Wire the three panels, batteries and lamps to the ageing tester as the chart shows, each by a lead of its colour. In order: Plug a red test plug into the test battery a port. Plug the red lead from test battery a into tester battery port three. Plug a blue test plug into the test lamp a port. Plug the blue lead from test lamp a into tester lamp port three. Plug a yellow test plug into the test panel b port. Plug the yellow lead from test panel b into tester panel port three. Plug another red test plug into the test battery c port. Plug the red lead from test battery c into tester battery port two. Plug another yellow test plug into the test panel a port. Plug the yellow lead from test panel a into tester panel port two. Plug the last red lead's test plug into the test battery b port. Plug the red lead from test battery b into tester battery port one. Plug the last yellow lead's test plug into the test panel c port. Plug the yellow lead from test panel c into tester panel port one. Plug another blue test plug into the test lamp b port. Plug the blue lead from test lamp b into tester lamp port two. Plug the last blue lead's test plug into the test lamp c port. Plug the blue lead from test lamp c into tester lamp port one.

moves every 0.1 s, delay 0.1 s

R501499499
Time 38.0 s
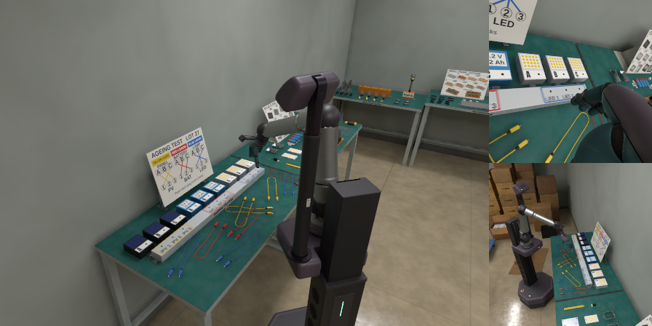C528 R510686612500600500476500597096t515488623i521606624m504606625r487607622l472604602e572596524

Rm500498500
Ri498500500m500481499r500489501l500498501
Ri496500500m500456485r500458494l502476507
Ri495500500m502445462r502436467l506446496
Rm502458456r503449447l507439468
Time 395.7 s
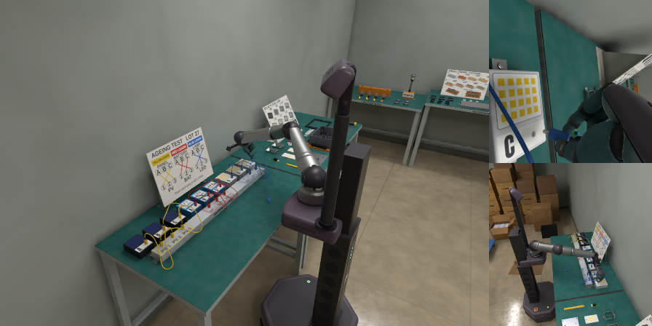C528 R509734719549587507486500599000t517537624i516559626m506545563r490543557l478542552e559657642

R500499498
hold
R500499498
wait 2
R501504497
R501509495
R503512496t500506498i500493498m500500501r500499500
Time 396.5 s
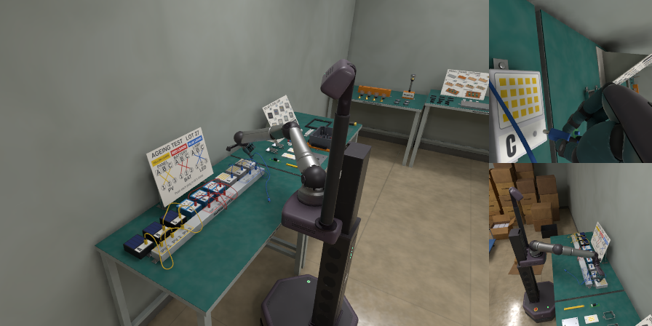C528 R509734719549587507486500599000t517537624i516559626m506545563r490543557l479541552e559657642

R504510499
R505508501m500500502r500499501l500500501
R504506501
R501503500500500502500
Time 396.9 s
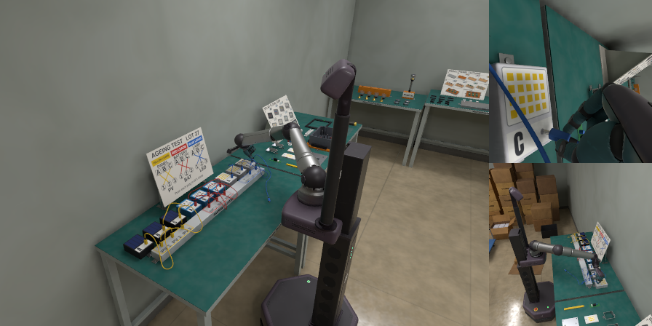C528 R510738719549587507486500599000t517536624i516559626m506545564r490542558l479541552e560658643

R497500498500500504500
R494499497500500506500e506503502
R493498497500500506500
R492499497500500507500
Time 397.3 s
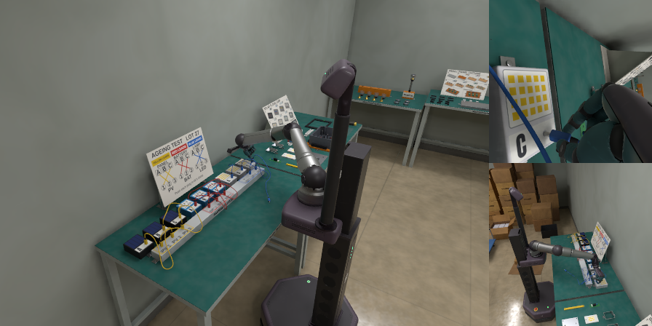C528 R509738718546589507486500599000t516536624i516559626m506545565r490542558l478541553e561659643

R492499497500500506500t501507498i501492497
R495499497500500505500t501506499i501493498
Rt501507498
Rt501507498
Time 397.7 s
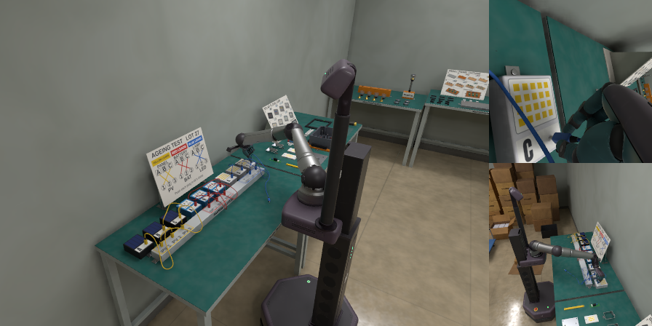C528 R506738718540591506486499599001t516536625i516559626m506545565r490542558l478541553e563659643

hold
Rt501506498
hold
Rt501510497i502489496
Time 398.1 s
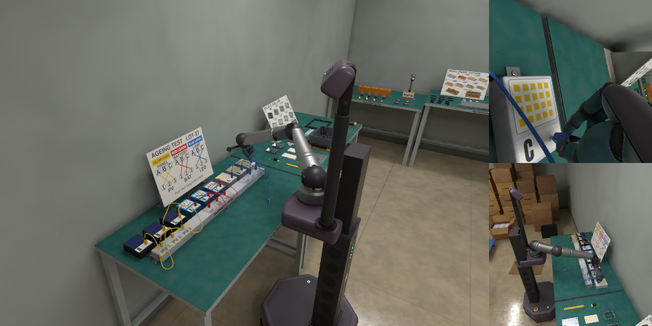C528 R506738718540592506486499599001t517536624i516559626m506545565r490542558l478541553e563659643

R500500500t502515495i503485494m500500499r500501499l500500499
Rm500500498
R501500500r499501498
R501501499l500501499
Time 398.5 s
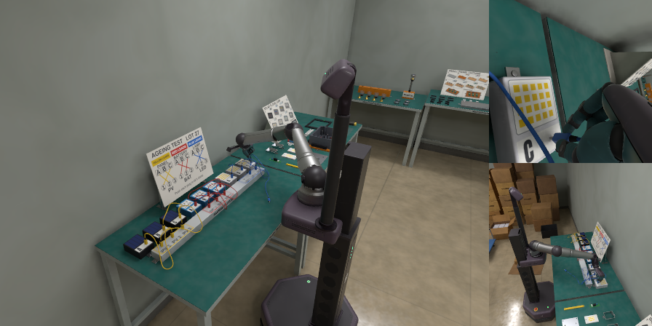C528 R506738718540592506486499599000t517536624i517558625m506545564r490543557l478541552e563659643

R501504498
R501506497t502519493i502483493
R501509497t502522491i503480492m500500499
R502511497t503525489i504477490
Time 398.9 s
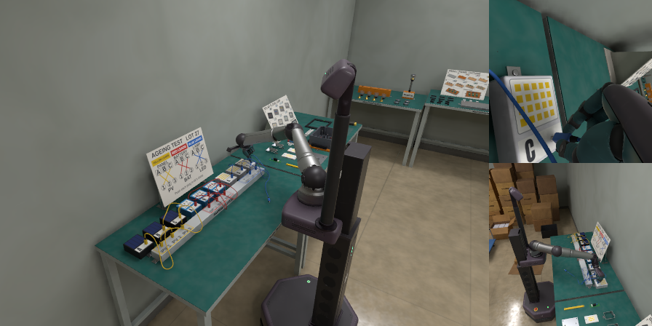C528 R506739718539592506486499599000t517537624i516558625m506545564r489543556l478542551e563659643

R502512497t504527488i505474488
R502513496t504529486i505470485
R503513496t505530485i506469484
R503513496t503530485
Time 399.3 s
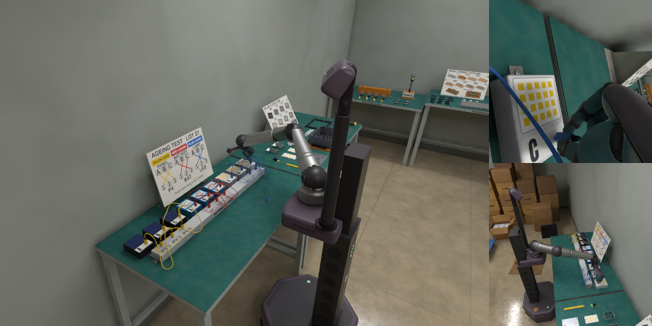C528 R506740717539592507486498599000t516538624i516558625m506545563r489543556l478542551e563660644

hold
hold
R501503498
R500497499
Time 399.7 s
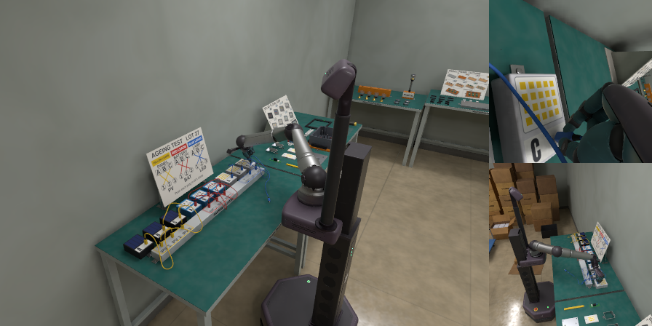C528 R506741717539592507486498599000t515539623i516559625m506545563r489543556l478542551e563660644

R499495500
R500495499t503522490i505475489
R500496499t501508497i502491497
Rt500499500i500501500
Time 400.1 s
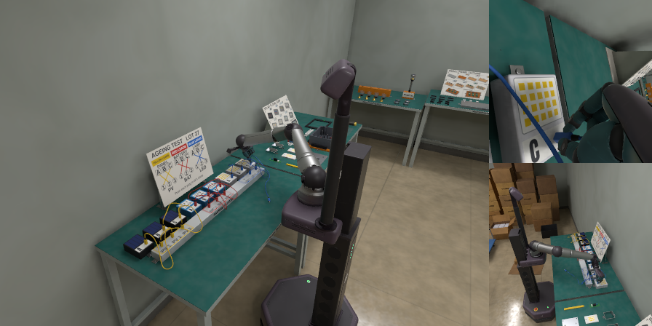C528 R506741718540592506486499599000t515538623i516559625m506545563r489543556l478542551e563660643

Rt499497500i499503500
Rt499496500i499505500
Rt499491500i499506499m500499505r500500502l501498503
R499499499m500499504r501497504l500499503
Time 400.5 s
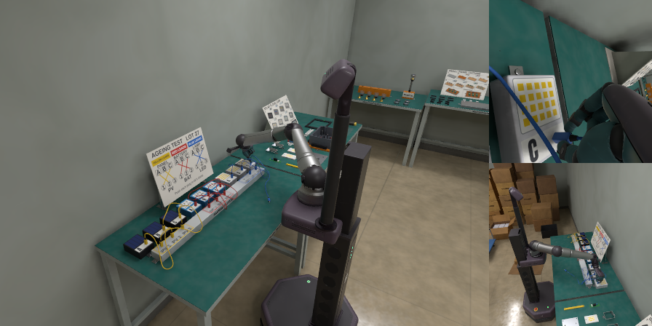C528 R506740718539592506486499599004t515535624i515564626m506545563r489543556l478542551e563659643

R496496498t500495501i500501500m500499508r500499505l500499504
R491492498r500499502
R485484497m500501504r500500502l501498504
R480476497m500501503r500500502
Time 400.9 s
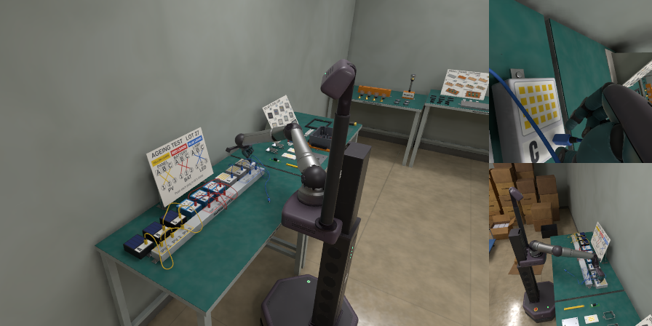C528 R504739717539592506486499599012t514528625i515566625m506543571r490541561l478541556e562659643

R480463497m500500502r500500502l501499503
R484453496500499500500m500500502r500500502
R493451492503495501500m500500502r500500502
R501457486506490504500r500500502
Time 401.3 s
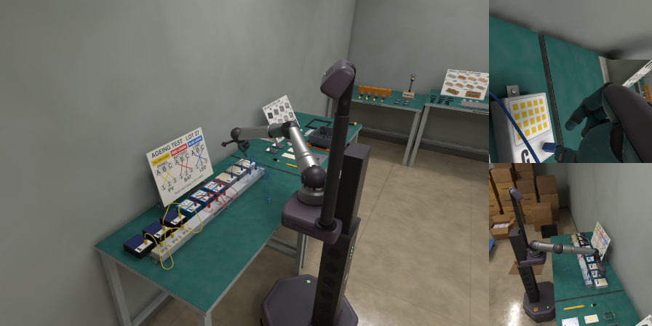C528 R498727716539592507486499599012t514528625i515566625m507543573r490541564l479539559e558656641

R511471476510484508500e551461489
R518484468513479513500r500499501e567461485
R523494458514473518500r500499501e582464479
R528499449512468524500e597473471
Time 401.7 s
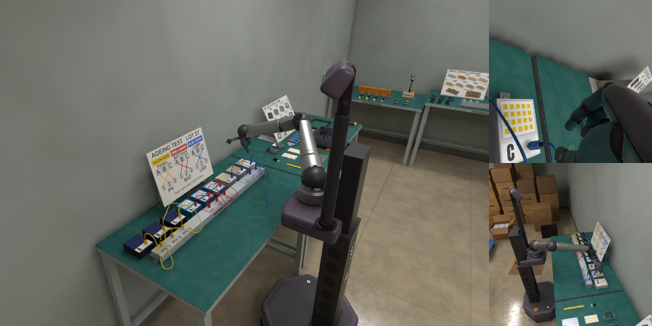C528 R501718710527593524469485594012t514528625i515566625m507544574r490540565l479539559e571643639

R532501440507464530500e606484463
R535503435498461534500
R534502434490459534500
R531502439483460530500
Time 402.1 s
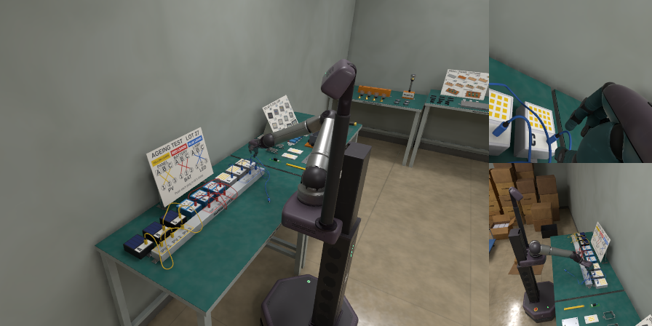C528 R511718693485594531443466575012t515528625i515566625m507544574r490540566l479539559e605637630

R527500445480461526500
R524499448476462519500
R524499448473461513500
R523500446472460504500
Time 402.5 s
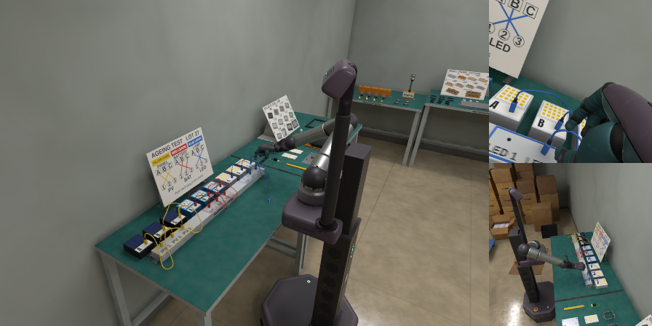C528 R519718674454589495424464554012t515528625i515566625m507544574r490540566l479539559e623636619

R521501443472459497500
R519507441476460490500
R517516440480461485500
R513529446486464483500
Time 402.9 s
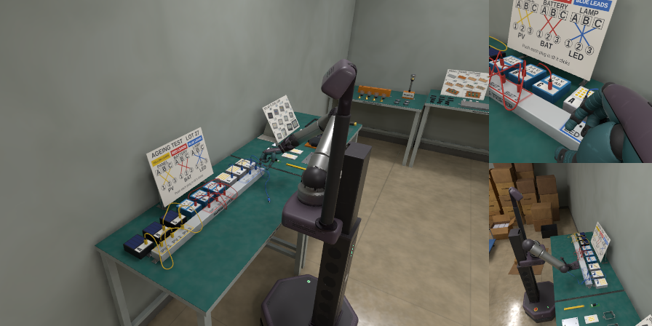C528 R526719656466583456407476528012t515528625i515566625m507544574r490540566l479539559e613629620

R509542455492468483500
R505550469496476486500
R503552482499484491500
R501544491
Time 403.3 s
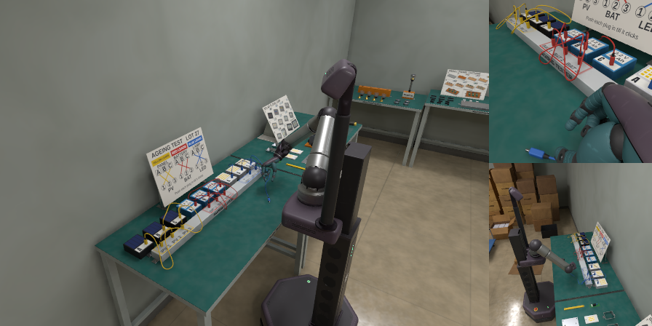C528 R532733639503580440400497491012t515528625i515566625m507544574r490540566l479539559e601632628

R501533496
R500519498
R500509499
hold
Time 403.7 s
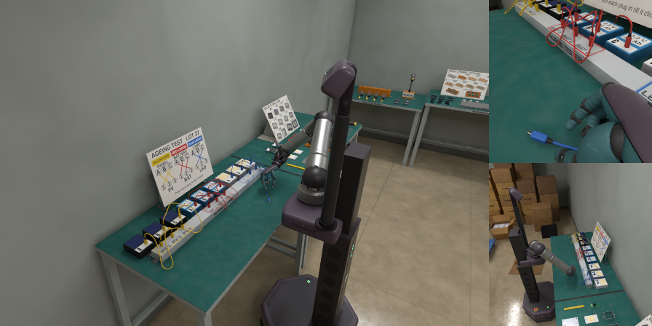C528 R533743638508580440401500487012t515528625i515566625m507544574r490540566l479539559e598639634

hold
hold
R499506490500502500500
R498512482500503500500
R498517475499505500500
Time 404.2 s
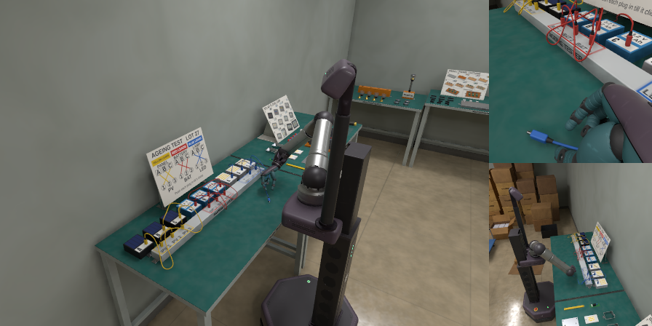C528 R532744638508580441401500487012t515528625i515566625m507544574r490540566l479539559e598640634

R498518474500505500500
R499518478500504500500
R499517483
R500514489
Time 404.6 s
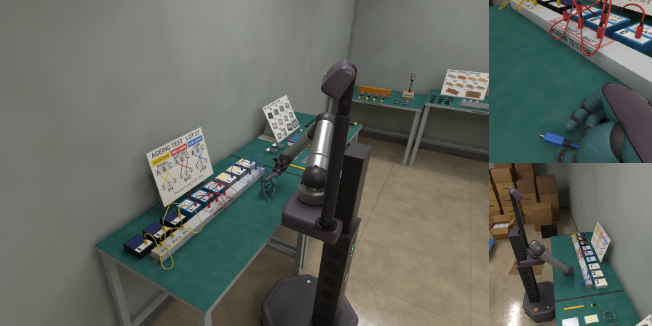C528 R532751629505580440400500492012t515528625i515566625m507544574r490540566l479539559e600642634

R500511493t500506500i500495500
R500507497
R500506498t499506500i500494500
Rt499507499i501494500
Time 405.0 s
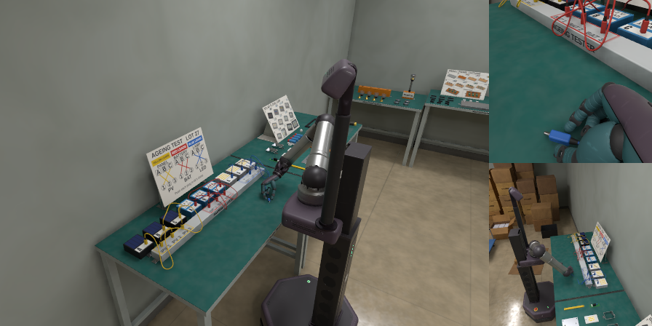C528 R532753627504580440400500493007t517531625i515563626m507544574r490540566l479539559e601644635

Rt498507499i501494500
Rt498507499i501493499
R503505497500500499500t498501499i500495499
Rt499506498i501491497m500500499r500500499
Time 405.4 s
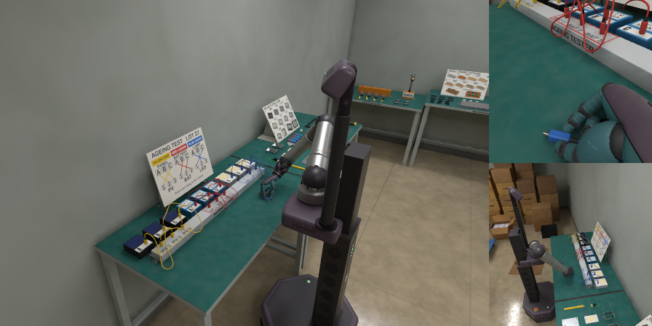C528 R531754628504580440400499493001t517535625i516560627m507544574r490540566l479539559e601644635

Rt499512496i502485495m500500497r500500497l500500498
R502502497t500516494i502482493l501500497
R502497498m500500497r500500497
R501491498m500500497r500500497l501501497
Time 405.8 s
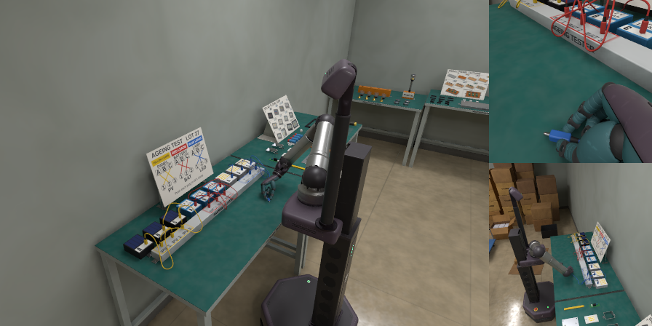C528 R532754627504579439400499493000t517537624i516559626m507544572r490540564l479539557e601644635

R501484499i503483494m500500497
R500477499t501510497i502488496m500500497r500500497l500500498
R500475499t500506498i501492497m500500497r500501497l500500498
R500481499m500500497
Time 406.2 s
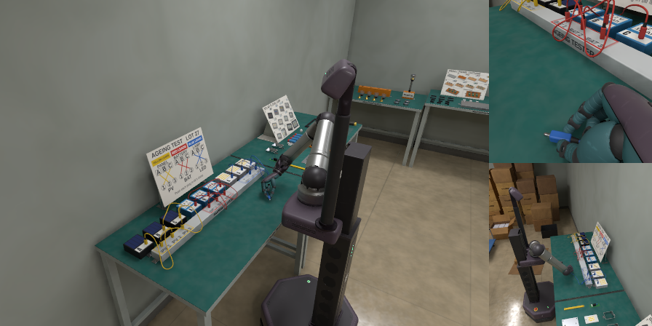C528 R532749627504580440400500493000t516536624i516558626m507544568r490540560l479540554e601641633

Rt501507498i501492498m500500497l500501498
Rt501508498i501493498r500501499
hold
hold
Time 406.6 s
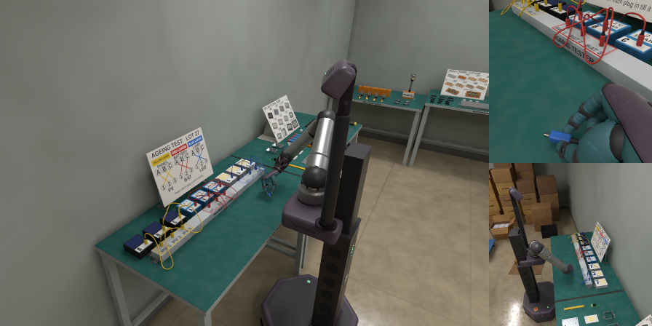C528 R532745627504580440400500493001t516535624i516558626m507544565r490541558l478541552e601637631

R500491500501500500500
R497480503504500500500
R490462510513499500500
R481449519523499500500
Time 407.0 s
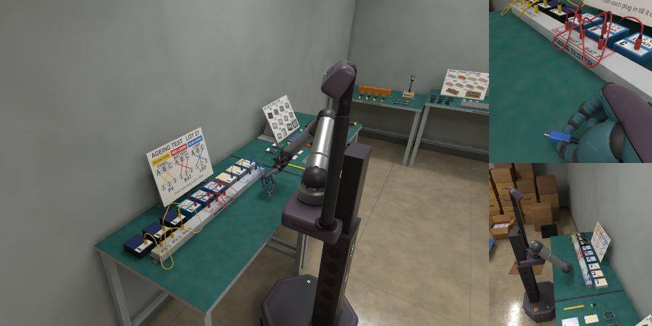C528 R531742628504581442400500493001t516536624i516558626m507544565r490541558l478541552e601635630

R470442532532498501500
R460445543537498501500
R454459552540497502500
R450475557541497502500t502510497i502491497m500501499r499501499l500501500
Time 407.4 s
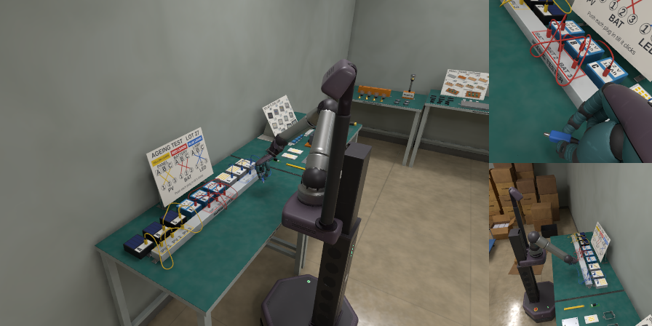C528 R523727638503595468400501491001t516536624i516558626m507544565r490541558l478541552e597619618

R450488558541497503500t502512497i502490497
R452496556541497503500t502513496i502488496m500501498l500501499
R459506547539498503500t502514495i502486495r500501499
R468515537535498503500t501515494i502484494
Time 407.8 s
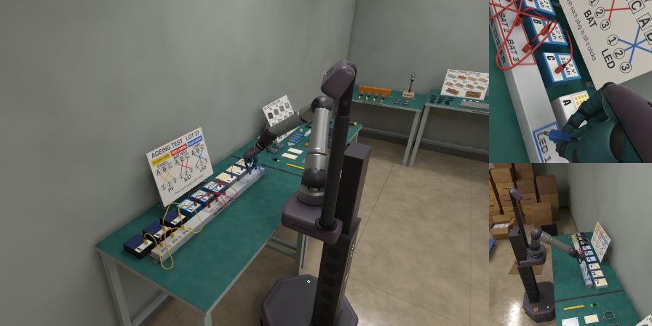C528 R504721660498598518401501487000t517536624i516558626m507545563r490542557l478542551e589615616

R480527523526499503500t501516494
R490535513516499502500
R497534505508499501500
R499527501t501513496i502486495
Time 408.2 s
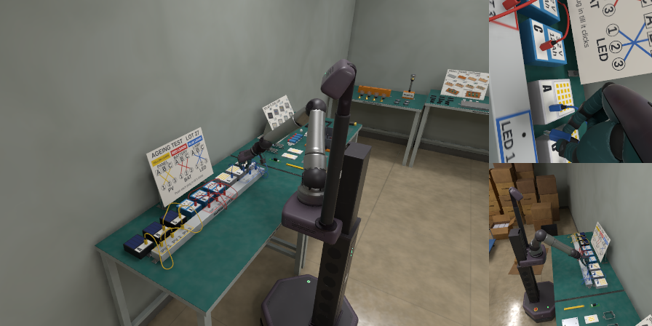C528 R496727668494590543401500486000t517537624i516558626m507545563r490543556l478542551e584620622

R500516499t500508497i501491497
Rt500507498i501492498
Rm500500501
Rr500500501l501500501
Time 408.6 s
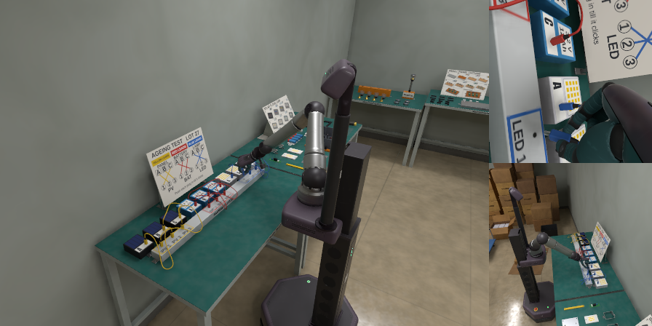C528 R496734669494589546401500486001t517536624i516558626m507545563r490543556l478542551e584625626

Rm500499501
hold
R502502499
R504507499
R504510500
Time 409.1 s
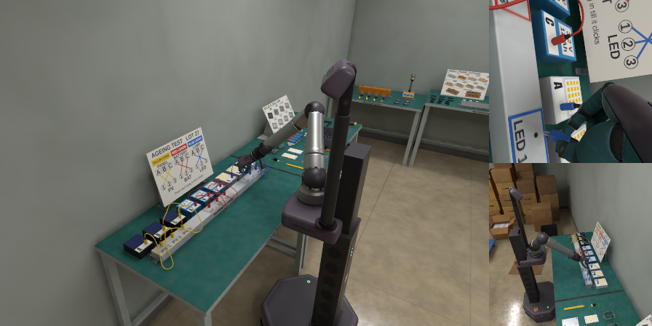C528 R496735669494589546401500486001t517536624i516558626m507544564r490543557l479542552e584625626

R502510501
R500508503t500507498i501493498m500500501l500499501
R498507503r500499501
R499505502
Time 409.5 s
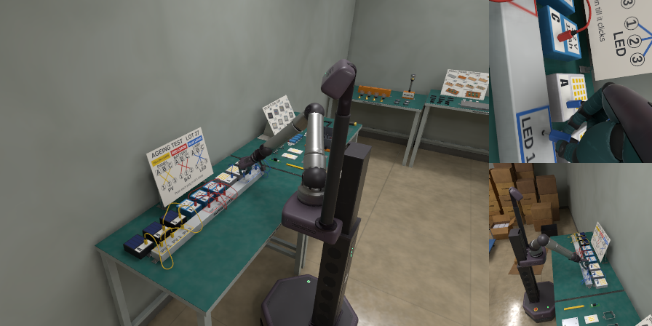C528 R496738669494589546401500486001t517536624i516558626m507544564r490543557l478541552e584628629

R500502498498500501500
R502500494496500501500
R503498492494500501500t501508498
R503499491494500501500t501509497i501491497r500501499
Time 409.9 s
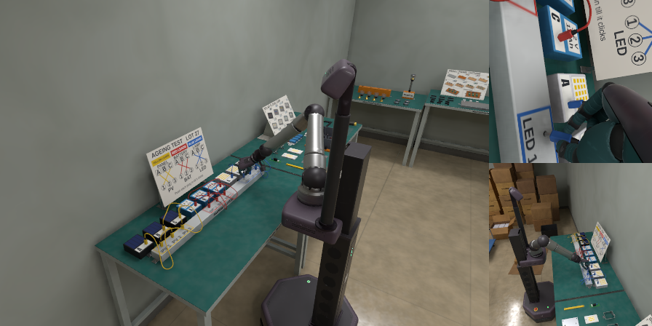C528 R496739669493590544401499486001t516536624i516558626m507544565r490542558l478541553e584629630

R503499491494500501500t502510497i502490497m500500499r500501498l500501499
R502500492495500500500t502509497i502491497
R502500494497500500500t502510497i502489496m500501498l500501499
Rt501508498i501491497
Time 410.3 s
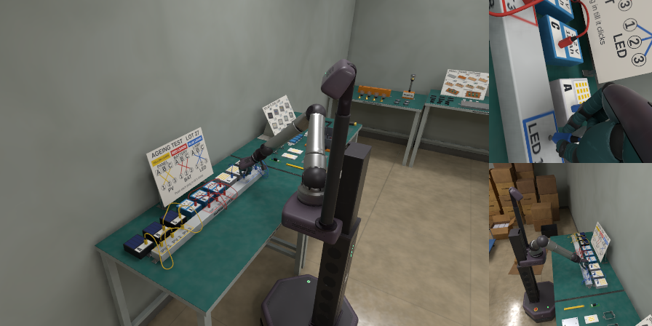C528 R497739666493592538401498486000t517536624i516558626m507544564r490543557l478542552e586629629

Rt501510497i501490496
Rt500511497i502487496
Rt500510497i502489497l501500499
Rt500509497i502490497l501500500
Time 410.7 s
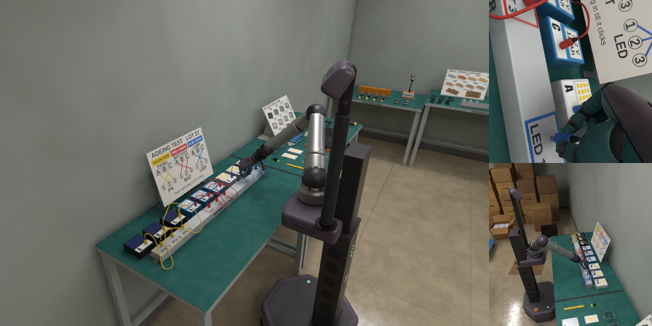C528 R497739666493592537401498486001t516536624i516558626m507545563r490543557l478542552e586629629

R500500500t501514495i503485494m500499501l501499500
R499501500t502521492i504478491
Rt501520492i503480491
Rt502522492i504479491m499501499
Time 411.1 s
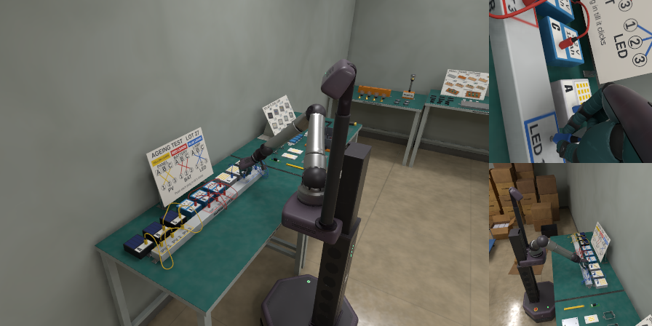C528 R497739666493592537401498486000t515536624i516557626m507544564r490543557l479541551e586629629

R501502499t503525490i505476489l500501500
R502504500t504527488i505473487
R502506500t505530486i506470485
R503508500t505531485i506469484r500501499
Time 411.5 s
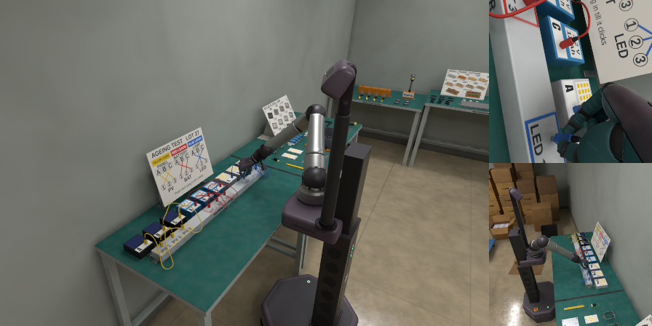C528 R497739666493592537401498486000t515537624i516557626m506545563r490543557l478542551e586629630

R503509500
R503510500t504531485i506468483
R503510500
R503510501
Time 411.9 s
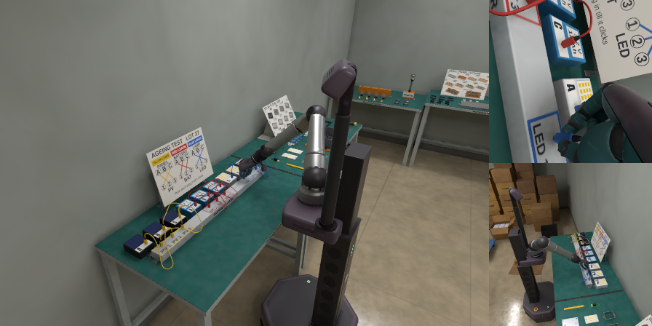C528 R497740666492592538401498486000t514538624i516558626m506545563r490544556l478542551e587631630

hold
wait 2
R501502500
R500498499
R500497499
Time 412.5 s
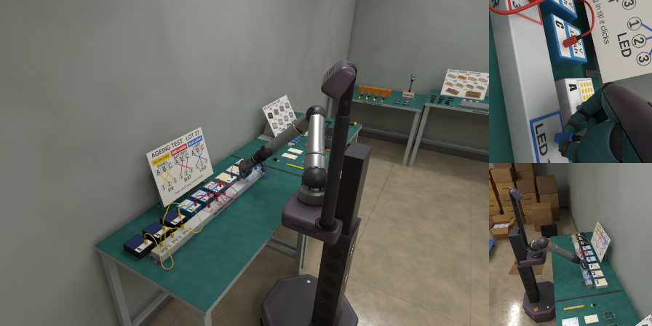C528 R497741666492592538401498486000t514538624i516558626m506545563r490544556l478542551e587631631

R500497499t505530486
Rt503522491i504477489m500500502r500499502l501499501
R501498499t502504498i501494497m500498507r500497504l501499503
Rt501492500i499507499m500499507r500498506l501498504
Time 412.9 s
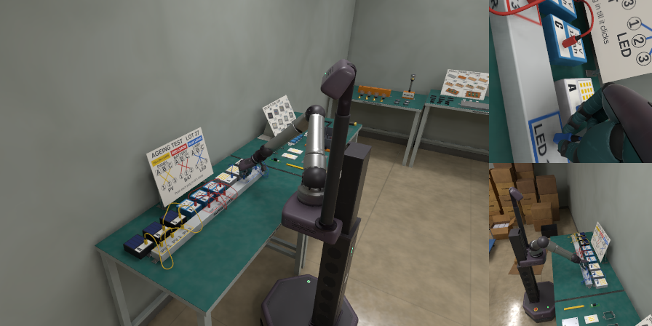C528 R497741666493593537401498486000t514537624i516557626m506545563r490543556l478542551e586631630

Rt501490500i499508500m500499508l501498507
Rt500490500i498508500m500500505r500500503
R500499498t500495501i499505501m500499504r500500503l500499504
R500496495t500499500i500501500m500500502
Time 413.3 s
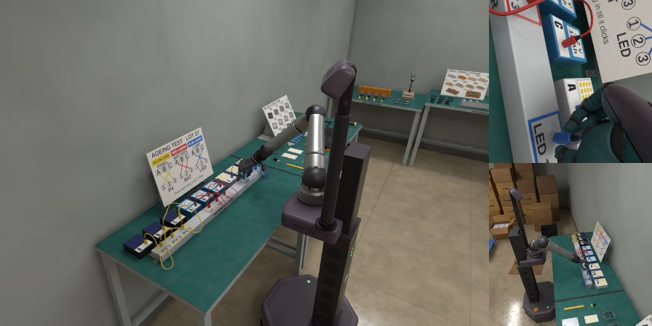C528 R497740666493593537401498486011t515528624i515565625m506544572r490541562l479539558e586630630

R501492490t500501500r500500503
R502484483r500500503
R503475478r500499502
R503462478
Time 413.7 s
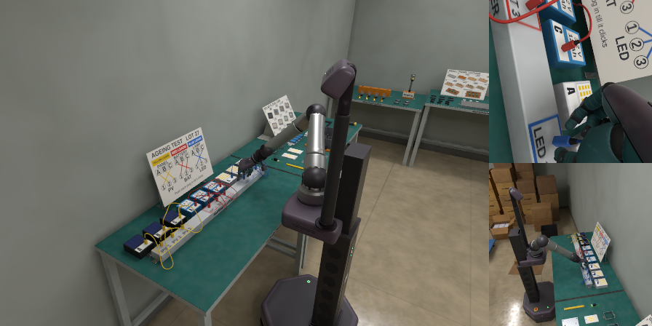C528 R497738664493593537401498486013t515527624i515566625m506544574r490541566l479539560e586628628

R502449482
R501440488
R502436494e501462453
R506437496
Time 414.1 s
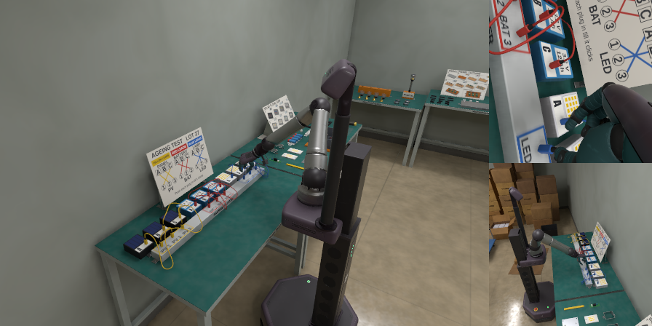C528 R498724658493592538401498486012t515527624i515566625m506544574r490540567l479539560e588616617

R512440497
R524454494
R535469491
R547485486
